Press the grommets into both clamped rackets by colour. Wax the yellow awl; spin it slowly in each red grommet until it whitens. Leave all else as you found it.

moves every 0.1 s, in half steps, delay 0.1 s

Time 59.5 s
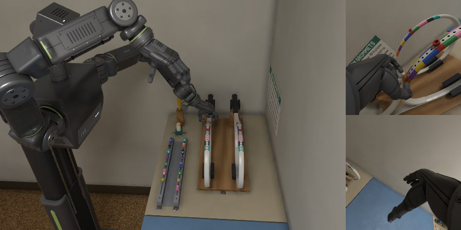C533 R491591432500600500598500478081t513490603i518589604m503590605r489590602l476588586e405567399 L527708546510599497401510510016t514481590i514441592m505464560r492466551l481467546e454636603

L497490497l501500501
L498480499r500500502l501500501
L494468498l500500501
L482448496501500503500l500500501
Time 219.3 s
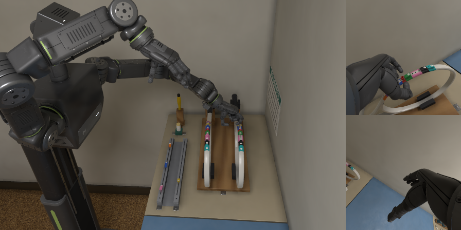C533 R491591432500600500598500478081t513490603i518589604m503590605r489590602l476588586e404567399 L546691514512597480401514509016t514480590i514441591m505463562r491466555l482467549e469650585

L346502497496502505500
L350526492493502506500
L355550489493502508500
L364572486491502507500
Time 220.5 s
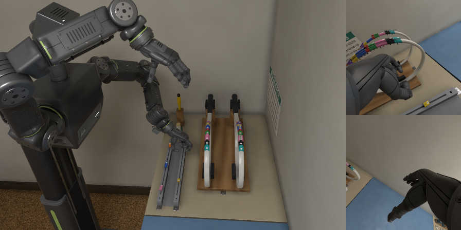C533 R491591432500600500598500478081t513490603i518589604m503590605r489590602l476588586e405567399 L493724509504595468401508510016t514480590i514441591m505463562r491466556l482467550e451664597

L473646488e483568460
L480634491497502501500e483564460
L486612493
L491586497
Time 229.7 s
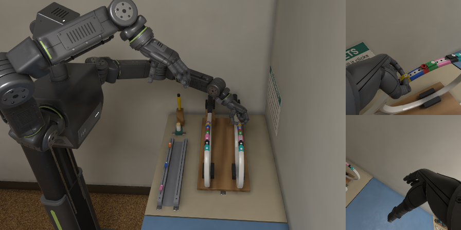C533 R491591432500600500598500478081t513490603i518589604m503590605r489590602l476588586e404567399 L560704530500594465400504509003t515473591i515452592m505462553r491464547l482465543e470652583

Lt500502500
L496498499t500503500i500498500
Lt499508500i499491500m500501503r500500501l500500501
Lt499509500i499491499m500501506r500500503l501502505
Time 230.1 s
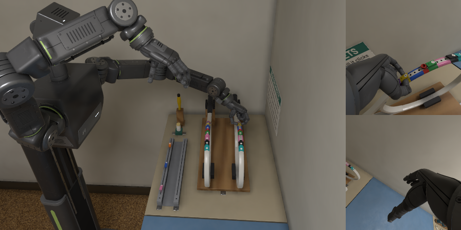C533 R491591432500600500598500478081t513490603i518589604m503590605r489590602l476588586e404567399 L560704530500594465400504509006t515475591i515450592m505462553r491464547l482465543e470652583

Lt499504499m500501506r500501503l500501504
Lm500500505r500502505l501502503
Lt500498500m500500504r500501503l501501502
L496494499r500500503l501501502
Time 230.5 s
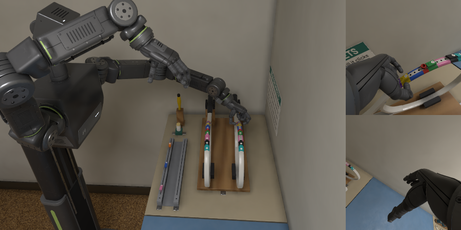C533 R491591432500600500598500478081t513490603i518589604m503590605r489590602l476588586e404567399 L560704530500594465400504509017t514482590i514441591m505464559r491465550l482466547e470652583

L496488499r500500502
L496478499l500500501
L489466500r500500501l500500501
L471450498499500502500r500500501
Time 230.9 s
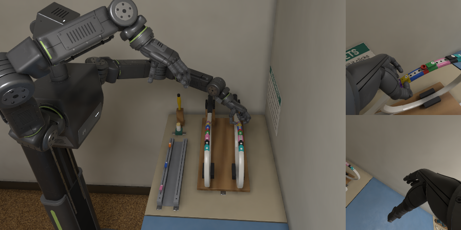C533 R491591432500600500598500478081t513490603i518589604m503590605r489590602l476588586e404567399 L559703530500594465400504509016t514480591i514441591m505464562r492466554l482468549e470652583

L444438496501502504500
L410432490500502506500r500501501
L380438484502504511500
L361452477505506517500
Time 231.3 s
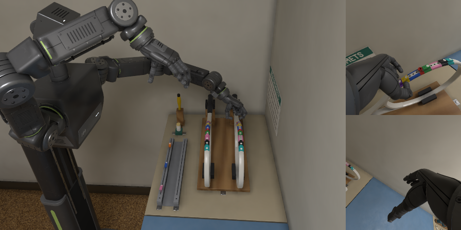C533 R491591432500600500598500478081t513490603i518589604m503590605r489590602l476588586e404567399 L553695530499594465400502509015t514480591i514441591m505464562r492466555l482468550e467648589

L352470469508512520500
L350490462511518523500
L354506457513538522500e479482522
L362520453518566520500
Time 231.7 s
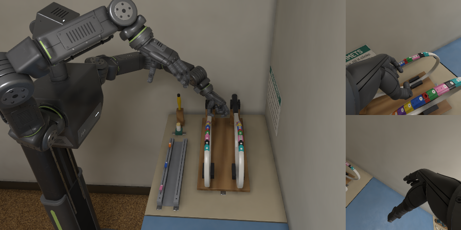C533 R490590432500600500598500478081t513490603i518589604m503590605r489590602l476588586e404567399 L531689526490594468401494514015t514480591i514441591m505464562r492466555l482468550e459644597

L370532452520592516500
L379540451518608509500
L390546451516616504500
L400552453513618498500
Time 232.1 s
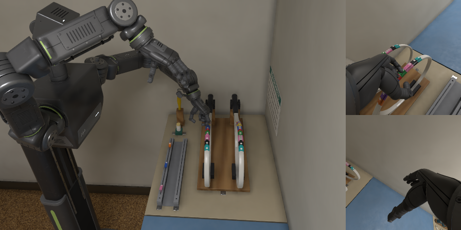C533 R491591432500600500598500478081t513490603i518589604m503590605r489590602l476588586e405567399 L513693520474595483411484543015t514480591i514441591m505464562r492466555l482468550e458643598

L406556455509618493500
L411560457504616489500
L417564459500614487500
L423566461494612487500e525534462
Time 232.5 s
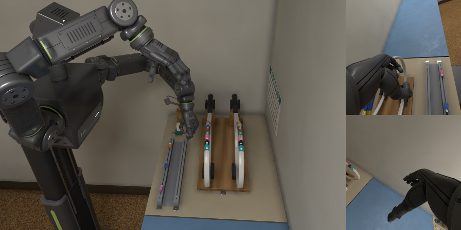C533 R491591432500600500598500478081t513490603i518589604m503590605r489590602l476588586e405567399 L497701514473596508453480586015t514480591i514441591m505464562r492466555l482468550e462648594

L428568463490612488500
L433572467487612489500
L437576468484612492500
L439578469481612495500
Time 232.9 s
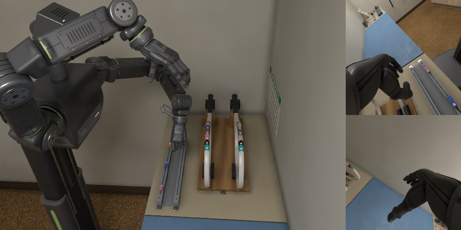C533 R491591432500600500598500478081t513490603i518589604m503590605r489590602l476588586e404567399 L486711508488598518510483598015t514480591i514441591m505464562r492466555l482468550e465653588

L441582470478612501500
L445584469478612503500e524552424
L450590469478612507500e536536409
L452596469481614510500e547518389
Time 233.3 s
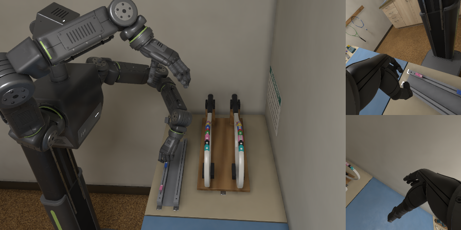C533 R491591432500600500598500478081t513490603i518589604m503590605r489590602l476588586e404567399 L476726503500599510570493571015t514480591i514441591m505464562r492466555l482468550e468662579

L455604471485612512500e553506368
L461612473490612511500e548506347
L468612478492596510500e534506349
L478598485493570506500e516516376
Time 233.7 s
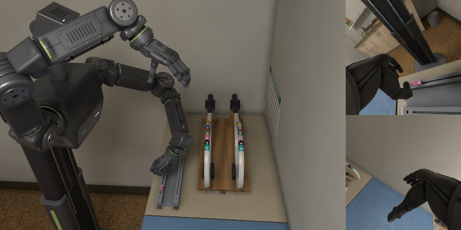C533 R491591432500600500598500478081t513490603i518589604m503590605r489590602l476588586e404567399 L469742498497600502598503519015t514480591i514441591m505464562r492466555l482468550e475664560

L488578491497542503500e499520415
L494554498498520499500
L496538501
L497528503
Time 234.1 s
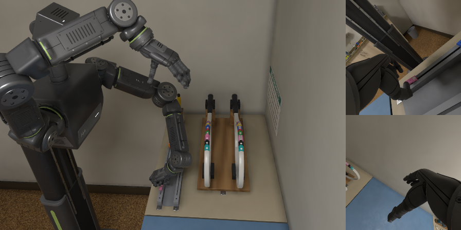C533 R491591431500600500598500478081t513490603i518589604m503590605r489590602l476588586e404567399 L466756496494600501599506487015t514480591i514441591m505464562r492466555l482468550e477667544

L497522501t500498500i500501500
L497520501t500497499i500503499r500500499
L500516500t500499500i500501500r500499500
L500512500t500499500i500501500r500499500
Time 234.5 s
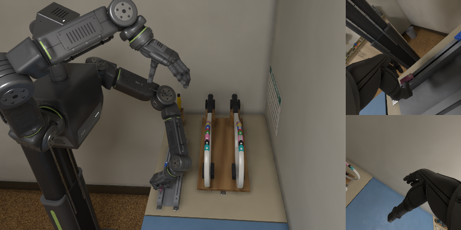C533 R491591432500600500598500478081t513490603i518589604m503590605r489590602l476588586e404567399 L466760496494600501599506486013t514479590i514442591m505464562r492466555l482468550e476670542

L500508500t500497499i500503499m500500499r500500499l500499499
L497504501t500501500i500500501m500500501r500501500l500499500
Lt500498500i500502500m499500500
Lt500500501i500500501m500500501r500500501l500500501
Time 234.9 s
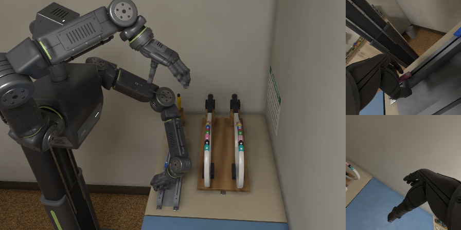C533 R491591431500600500598500478081t513490603i518589604m503590605r489590602l476588586e404567399 L466762496494600501599506487010t514477590i514444591m505464562r492466555l482467549e475671541

Lt500499500i500502500
Li500500501
hold
Lt500501500i500499500
hold
hold
L499500502
hold
hold
L497498501
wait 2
Lt500498500i500502500
Lt500495500i500505500
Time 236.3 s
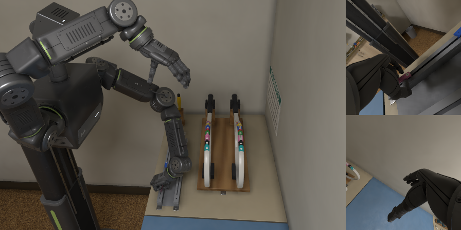C533 R491591432500600500598500478081t513490603i518589604m503590605r489590602l476588586e404567399 L466762496494600501599506487011t514477590i514444592m505464563r492466556l482467550e475671542

hold
Li500505500
Li500505500
Lt500499500i501505500
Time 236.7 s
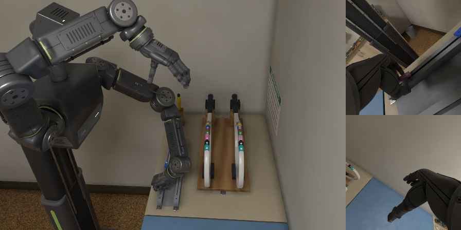C533 R491591432500600500598500478081t513490603i518589604m503590605r489590602l476588586e404567399 L466762496494600501599506487004t514473590i515449592m505464563r492466556l482467550e475671542

Lt500502500i500501499
Lt501498498i501503497m500500498r500500498l501500499
Lt501496497i501504497m500500497l501500498
L499496502r500500497
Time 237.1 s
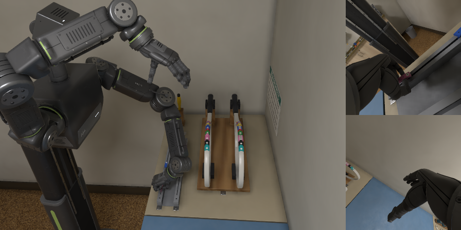C533 R490591432500600500598500478081t513490603i518589604m503590605r489590602l476588586e404567399 L466762496494600501599506487004t514474590i515451591m506464562r492466555l482467550e475671542

L497490501t500495499i500505499m500500497l501500498
L499482502t500495499r500500498l500500498
L499474502m500500497r500500498l500500498
L501456503500494500500t501494498i501505498r500500498l500500498
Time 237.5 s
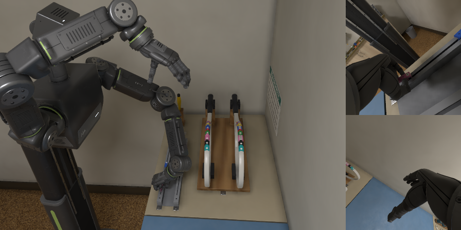C533 R491591432500600500598500478081t513490603i518589604m503590605r489590602l476588586e404567399 L466761496494600501599506486002t514472590i515452592m506463558r492466552l483467547e475670542

L505434504501486498500m500500497r500500498e521456535
L514402507500462494500e526434569
L526376512500438489500i501506497m500500498r500500498l500499498e523414600
L537358516502414484500e513402622
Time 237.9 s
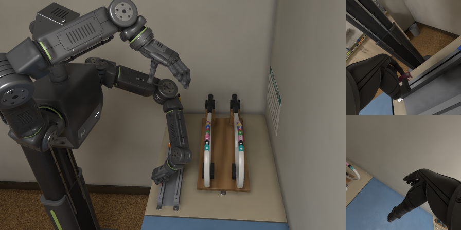C533 R491591431500600500598500478081t513490603i518589604m503590605r489590602l476588586e404567399 L468750496497600500600503497002t515472590i515452592m506463555r492467550l482467545e478664548

L547350517505398481500m500499498r500499498e501394626
L556352516508388479500e489396617
L564358517511382481500e482398602
L571366515513380483500e477406585
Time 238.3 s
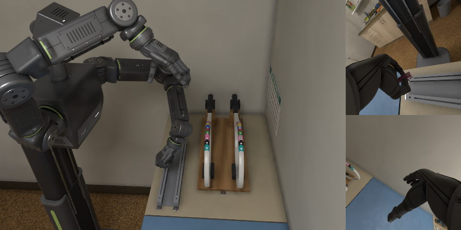C533 R491591432500600500598500478081t513490603i518589604m503590605r489590602l476588586e404567399 L476728499507600504587492548002t515472590i515452592m506462553r492466548l482466544e480648566

L579374516513378488500e478408565
L588382515512378491500
L596390516510378495500
L605400517504378499500
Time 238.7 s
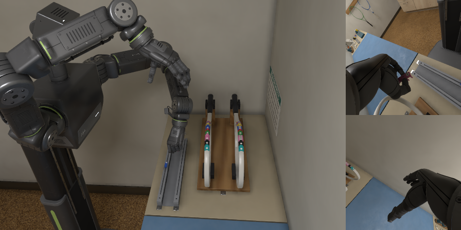C533 R491591432500600500598500478081t513490603i518589604m503590605r489590602l476588586e404567399 L489708502507598517539481590002t515472590i515452592m506462553r492466548l482466543e476634579

L612408520498378499500
L621420519492378499500e485456518
L627430519487378495500e490460509
L636444518482380491500
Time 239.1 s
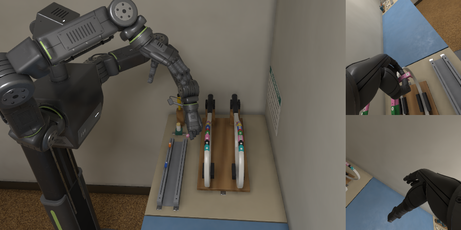C533 R491591432500600500598500478081t513490603i518589604m503590605r489590602l476588586e404567399 L506694505495598517475482595002t515472590i515452592m506462553r492466548l482466543e473625583

L642456518480380486500
L649474516482382480500
L655492512485386477500r499499499l500499499
L655514508489392477500e542516426
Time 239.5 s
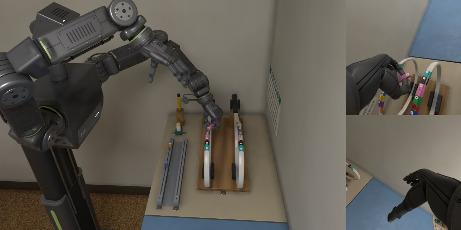C533 R491591432500600500598500478081t513490603i518589604m503590605r489590602l476588586e404567399 L526688507494600506427491568002t515472590i515452592m506462553r492466548l482466543e473622582

L650532504491404478500e549530407
L622546498495430483500e545538408
L591552497498458489500e531542426
L553542496e522534446
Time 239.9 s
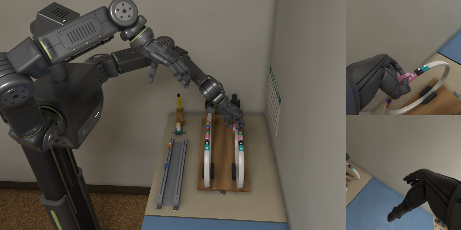C533 R491591432500600500598500478081t513490603i518589604m503590605r489590602l476588586e404567399 L552692508503600499402503518002t515472590i515452592m506462553r491465547l482465543e480625570

L524530498
hold
hold
hold
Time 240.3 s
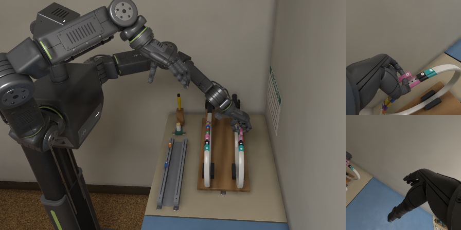C533 R491591432500600500598500478081t513490603i518589604m503590605r489590602l476588586e404567399 L557697507505600499401505513002t515472590i515452592m506462553r491465547l482465543e482629564

hold
hold
hold
L497500501501500498500r500499500
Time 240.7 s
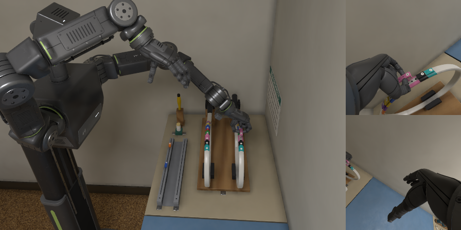C533 R491591432500600500598500478081t513490603i518589604m503590605r489590602l476588586e404567399 L557697507505600499401505513002t515472590i515452592m506462553r491465547l482465543e483629564

L496502501498498495500
L496506501496494492500
L496510501496494492500t501494497
L496512499
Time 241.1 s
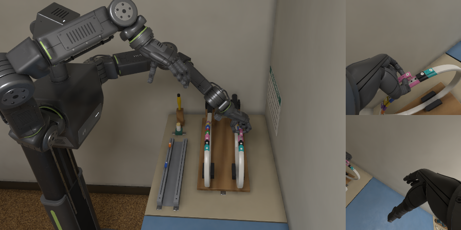C533 R491591432500600500598500478081t513490603i518589604m503590605r489590602l476588586e404567399 L557698507508600498401508512002t515472590i515452592m506462553r491464547l482465543e482630564

L498514499
L498512499
L498512499
L496512501
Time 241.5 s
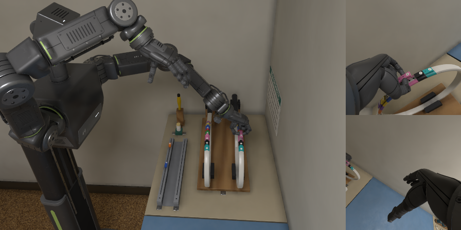C533 R491591432500600500598500478081t513490603i518589604m503590605r489590602l476588586e404567399 L557700507509600498401509510002t515472590i515452592m506462553r491464547l482465543e482631564

L496514501
L496514501
L497512501
L498512499
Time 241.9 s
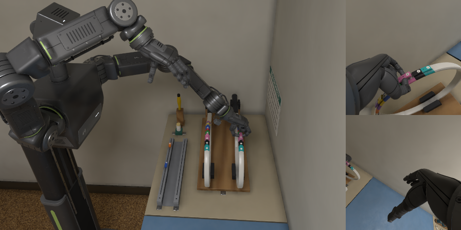C533 R491591432500600500598500478081t513490603i518589604m503590605r489590602l476588586e404567399 L557703507509600498401509510002t515472590i515452592m506462553r491464547l482465543e483633564

hold
hold
hold
L497500501t500496499
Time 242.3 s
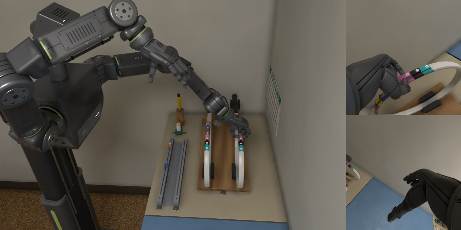C533 R491591432500600500598500478081t513490603i518589604m503590605r489590602l476588586e404567399 L557704507509600498401509510002t515472590i515452592m506462553r491464547l482465543e483633564

Lt500499500i500502499
Lt500501500i500499500
Lt500501500i500499500
Lt500502500i500499500
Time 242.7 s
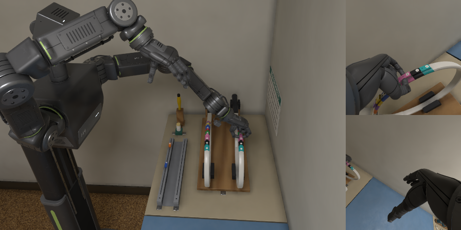C533 R491591432500600500598500478081t513490603i518589604m503590605r489590602l476588586e404567399 L557704507509600498401509510003t515473590i515451592m506462553r491464547l482465543e483634563

Lt500503500i500498499
Lt500506501i499494499m500500501r500500501l500500501
Lt499511502i499490500m500501505r500500503l500501503
Lt499511502i499492500m500502506r500501503
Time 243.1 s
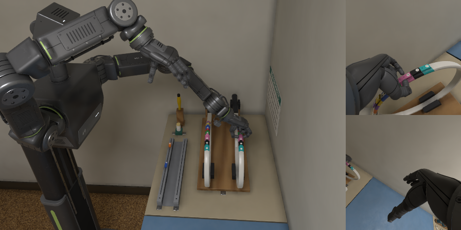C533 R491591432500600500598500478081t513490603i518589604m503590605r489590602l476588586e404567399 L557704507509600498401509510010t515477590i515446592m506463553r491464548l482465543e483634563

Lt499504500m500501506r500502505l501502504
Lt500497500i500499500m500500505r500501504l500500503
L496496501t500496499
L496492501r500500502l500500501
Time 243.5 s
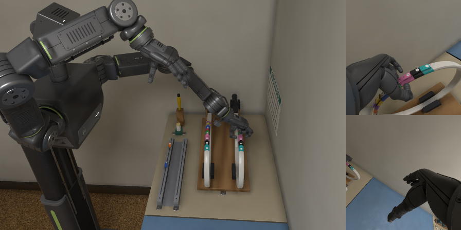C533 R491591432500600500598500478081t513490603i518589604m503590605r489590602l476588586e404567399 L557704507509600498401509510018t514482591i514440592m506464561r491466553l482466548e483634564

L498484499r500500502l500500501
L496474501
Re504500499 L480456503500504500500r500500501e494472517
L457440508499510502500l501500501e486456538
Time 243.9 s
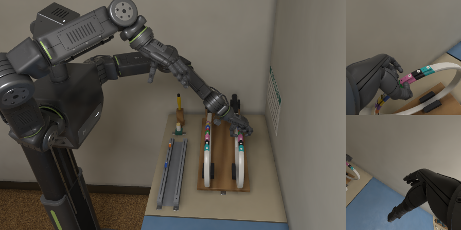C533 R491591432500600500598500478081t513490603i518589604m503590605r489590602l476588586e404567399 L557702507509600498401509510016t514481590i514440592m506464562r491466555l481466549e483633564

L422432516502534507500
L389434525504560512500
L363448531508586518500l500501500
L351464535512604519500
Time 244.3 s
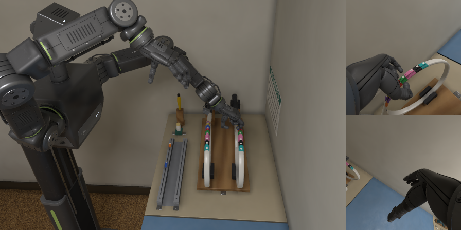C533 R491591432500600500598500478081t513490603i518589604m503590605r489590602l476588586e404567399 L545692510505600498405506529016t514481590i514440592m506464562r491466555l482466550e479626573

L349486534518614520500
L352502533522618516500l500500501
L357522531521618512500e461506549
L361536530521620508500e465514543
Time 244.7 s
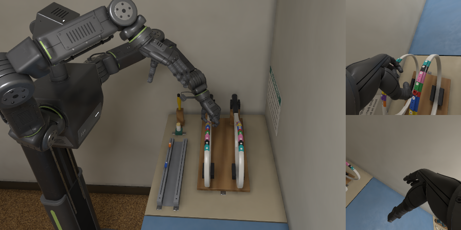C533 R490590432500600500598500478081t513490603i518589604m503590605r489590602l476588586e404567399 L522690516498600508437492577016t514481590i514440592m506464562r491466555l482467550e469622588

L367552532518620502500e470522536
L373564532514622497500e473532533
L381576535507622494500e478540524
L388586533498622493500e482544521
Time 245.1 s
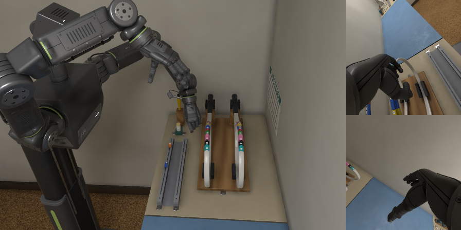C533 R491591432500600500598500478081t513490603i518589604m503590605r489590602l476588586e405567399 L502698521506598517495483598016t514481590i514440592m506464562r491466555l482467550e464625595

L398598535491622497500e486548514
L407606534485622499500e497550503
L416614533482622504500
L423620531479622510500
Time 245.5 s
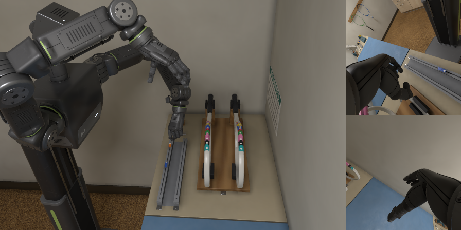C533 R491591432500600500598500478081t513490603i518589604m503590605r489590602l476588586e405567399 L487713527517598506556486582016t514481590i514440592m506464562r491466555l482467550e461632598

L430630530480622514500
L437638528480620518500e549578431
L445644522485614518500e554586411
L453644517489606517500e551590397
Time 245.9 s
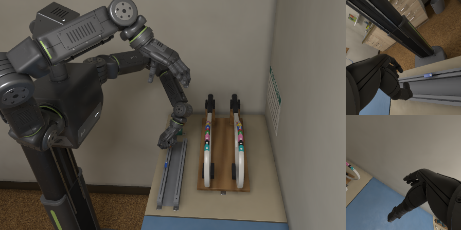C533 R491591432500600500598500478081t513490603i518589604m503590605r489590602l476588586e405567399 L477734531506599487595498531016t514481590i514440592m506464562r491466555l482467550e466643592

L466628511493582512500e537584405
L476606506497554508500e522570423
L486574503499528502500
L493548502500512500500
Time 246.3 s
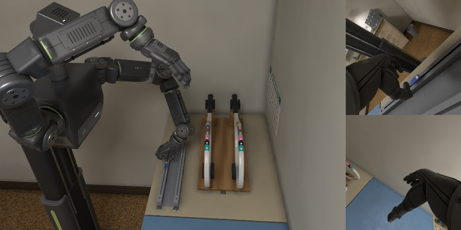C533 R491591432500600500598500478081t513490603i518589604m503590605r489590602l476588586e405567399 L472752533493598483599506491016t514481590i514440592m506464562r491466555l482467550e472656577

L497532501
L497524501t500498501i500503500
L498522499t500499500i500502499
L498518499t500496499i500504498m500500499r500500499l501500499
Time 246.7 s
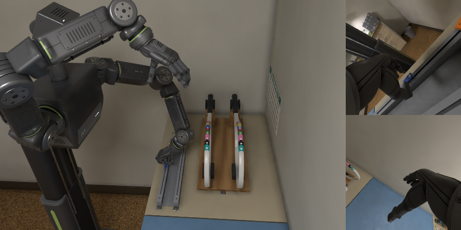C533 R490591432500600500598500478081t513490603i518589604m503590605r489590602l476588586e404567399 L471760533492598484599506486015t514480591i514442592m506464562r491466555l482467550e472660573

L500514500t500497500i500502500m500500501r500501500l501500500
L498510499t500499500i500502500m499500500r500501500
Li500500501m500500501r500500501
Li500501500
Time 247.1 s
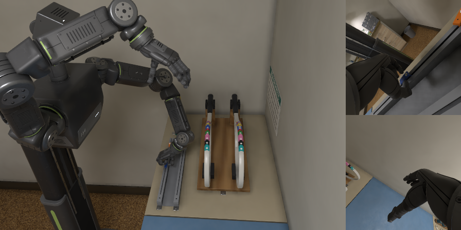C533 R491591432500600500598500478081t513490603i518589604m503590605r489590602l476588586e404567399 L471762533492598484599506486011t514477590i514444591m505464562r492467555l482467550e472662572

Lt501497499i501504499m500500499r500499499l500500499
Lt501499500i500500501m500499500r500500499l500501500
Li500499500l500501500
Lt500501501m500500501r500500501
Lt500499500i500503500
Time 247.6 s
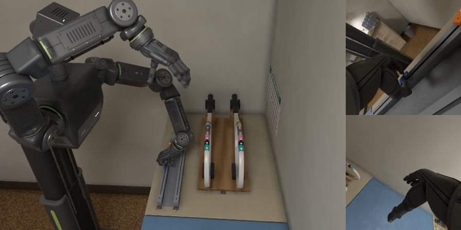C533 R491591432500600500598500478081t513490603i518589604m503590605r489590602l476588586e404567399 L471762533492598484599506486010t515477590i515445591m505463562r492466555l482468550e472663572

Lt500495500i500505500l500499500
hold
Li501505500
Li501505500
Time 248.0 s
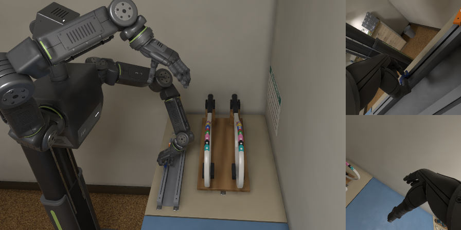C533 R491591432500600500598500478081t513490603i518589604m503590605r489590602l476588586e404567399 L471762533492598484599506486004t515473590i515449592m505464563r492466556l482467550e472663572

Lt500503500i500501500
Lt500500498i500502498m500500499r500500499l500500499
Lt500496497i500503497m500500497r500500497l501500498
Li501504498
